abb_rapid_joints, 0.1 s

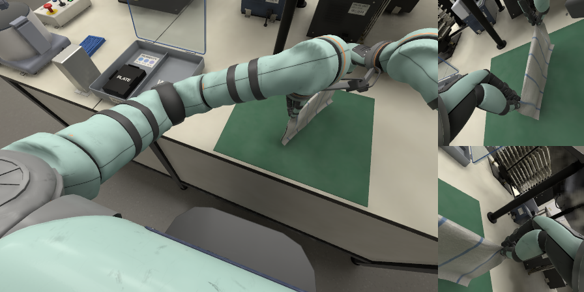R joints 62 46 -47 86 70 -54 21, 639 -131 1000, 31 4 -95, 72 64 27, 0, tips 12 31 104, 18 41 105, 4 41 104. L joints 66 14 -47 100 96 -150 160, 456 -41 994, -14 -23 -96, -89 -39 22, 0, tips 11 -34 104, 18 -41 105, 6 -40 105. Torso joints 279. Base. Camera 105 22 1388, 44 19 -88, 33 -94 -3
T_ROB_R: MoveAbsJ [62.0,46.2,-47.3,86.2,70.3,-54.4,20.5], vmax, fine, tool0;
T_ROB_R: g_MoveTo 0.0;
T_ROB_R: Set_thumb [12.3,31.1,104.3];
T_ROB_R: Set_index [18.1,41.3,105.2];
T_ROB_R: Set_middle [4.1,40.8,103.8];
T_ROB_L: MoveAbsJ [65.8,13.7,-47.5,100.1,95.7,-149.8,159.8], vmax, fine, tool0;
T_ROB_L: g_MoveTo 0.0;
T_ROB_L: Set_thumb [10.8,-33.5,104.0];
T_ROB_L: Set_index [17.7,-40.6,104.9];
T_ROB_L: Set_middle [5.8,-40.2,105.3];
Set_torso [278.8];
Set_base [0.0,0.0,0.0];

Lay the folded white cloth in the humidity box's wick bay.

T_ROB_R: MoveAbsJ [62.3,45.8,-47.5,85.9,70.0,-54.7,20.8], vmax, fine, tool0;
T_ROB_R: Set_thumb [15.3,50.5,96.3];
T_ROB_R: Set_index [15.7,27.2,98.2];
T_ROB_R: Set_middle [4.2,37.8,102.2];
T_ROB_L: MoveAbsJ [65.4,14.1,-47.1,100.5,95.6,-149.7,159.4], vmax, fine, tool0;
T_ROB_L: Set_thumb [14.5,-52.1,96.0];
T_ROB_L: Set_index [16.1,-26.8,98.0];
T_ROB_L: Set_middle [4.5,-33.4,101.3];
Set_base [1.4,5.6,0.6];
